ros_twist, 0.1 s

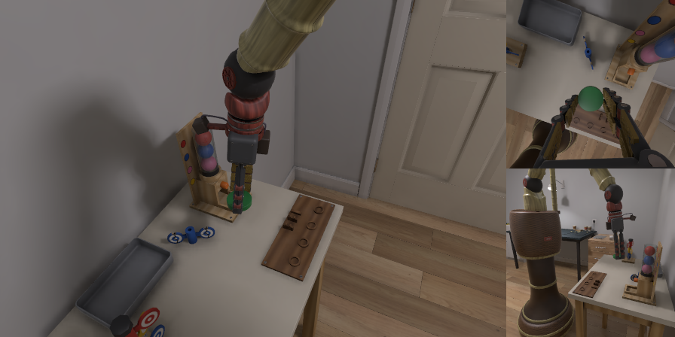R 725 139 159, 9 12 -99, 76 -65 -1, 53. Camera 287 390 667, 63 -42 -66, -60 -80 -7

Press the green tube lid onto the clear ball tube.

twist: {linear: {x: 0.123, y: -0.029, z: 0.183}, angular: {x: 0.04, y: -0.03, z: -0.33}}
gripper: {position: 0.041}
